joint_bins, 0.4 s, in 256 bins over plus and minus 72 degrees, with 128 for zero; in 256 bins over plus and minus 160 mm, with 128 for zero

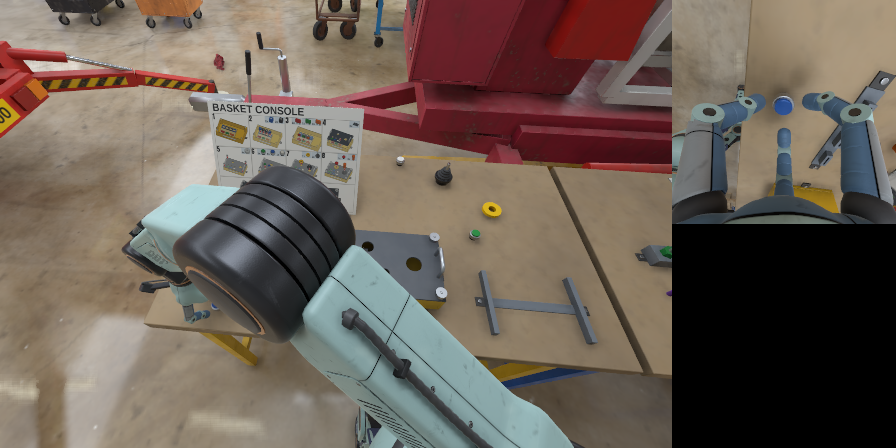R joints -64 49 83 -7 46 83, 251 528 46, 0 -1 -100, 97 -25 0, 48, tips 0 -32 146, 28 16 146, -27 16 146. Torso joints 310. Base. Camera 41 217 701, 57 5 -82, 10 -100 0

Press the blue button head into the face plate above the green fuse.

128 131 128 128 125 128 85 128 128 128 128 128 128 128 128 128 128 128 128 128
